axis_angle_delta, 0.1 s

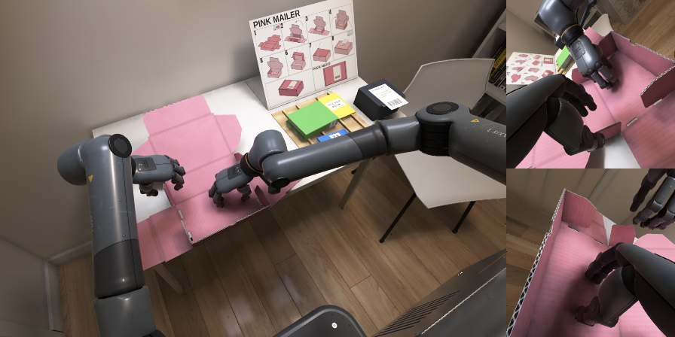R 546 91 799, 1 1 -100, 35 94 1, 48, tips 15 12 123, 26 77 125, 6 76 124, -13 41 61. L 606 242 897, 19 0 -98, 2 100 0, 38, tips 17 -19 124, 26 -74 125, 6 -74 124, -15 -74 121. Base. Camera 167 225 1501, 52 -28 -81, -48 -88 0

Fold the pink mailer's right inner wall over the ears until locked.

right position: -0.1 -0.4 -2.2; rotation: 0.98 0.18 0.01 1.0; gripper: 3.3; thumb: 0.1 0.8 0.0; index: 0.0 -0.1 0.0; middle: 0.0 -0.2 0.0; ring: 0.0 0.0 0.1
left position: 0.3 0.0 -0.3; rotation: -0.13 0.99 0.02 0.2; gripper: 3.8; thumb: 0.0 0.0 0.0; index: 0.0 0.0 0.0; middle: 0.0 0.0 0.0; ring: 0.0 0.0 0.0
base: 0.0 0.0 0.0
